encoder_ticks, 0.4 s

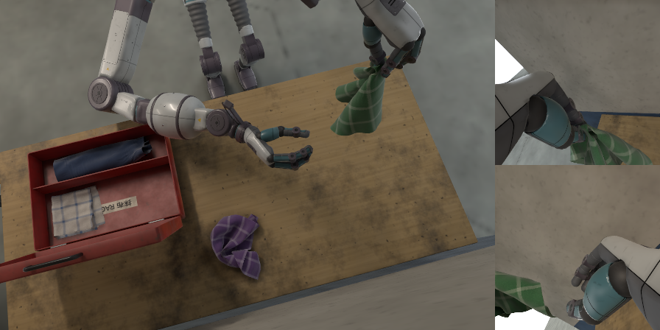R joints 94 39 -57 104 6 -16 152, 865 35 1073, 19 97 15, 98 -20 6, 26, tips 22 35 154, 30 81 155, 6 81 154. L joints 151 24 -68 73 49 -115 62, 857 175 1369, 17 13 -98, -80 -56 -22, 0, tips 21 -47 154, 30 -64 155, 5 -61 154. Torso joints 283. Base. Camera 1165 -187 2020, -29 6 -96, 30 95 -4
3120,2488,1400,3237,2112,1870,3777,26,22,35,154,30,81,155,6,81,154,3766,2326,1273,2878,2606,739,2758,0,21,-47,154,30,-64,155,5,-61,154,283,0,0,2048

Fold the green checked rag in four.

3120,2488,1400,3237,2112,1869,3777,26,22,35,154,30,81,155,6,81,154,3766,2326,1273,2878,2606,739,2758,0,26,-84,138,28,-40,145,6,-52,149,283,0,0,2048
